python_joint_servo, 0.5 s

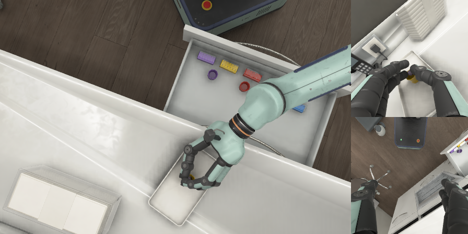R joints -35 31 0 83 -45 93 -77, 532 19 499, 0 0 -100, 0 100 0, 152, tips 0 -92 177, 15 90 178, -15 90 178. L joints 104 54 71 107 15 -23 -15, 568 745 285, 84 34 -42, 11 -88 -47, 2, tips 0 12 177, 15 -10 177, -15 -14 179. Torso joints 527. Camera 571 656 1218, -4 -7 -100, -91 41 1
right.servo_j([-0.619, 0.545, 0.003, 1.450, -0.778, 1.630, -1.347])
right.gripper.move(0.152)
right.move_thumb(0.000, -0.092, 0.177)
right.move_index(0.015, 0.090, 0.178)
right.move_middle(-0.015, 0.090, 0.178)
left.servo_j([1.811, 0.950, 1.239, 1.876, 0.257, -0.399, -0.265])
left.gripper.move(0.002)
left.move_thumb(0.000, 0.012, 0.177)
left.move_index(0.015, -0.010, 0.177)
left.move_middle(-0.015, -0.014, 0.179)
torso.move(0.527)

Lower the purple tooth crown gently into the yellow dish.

left.gripper.move(0.006)
left.move_thumb(0.000, 0.015, 0.176)
left.move_index(0.015, -0.012, 0.177)
left.move_middle(-0.015, -0.017, 0.179)
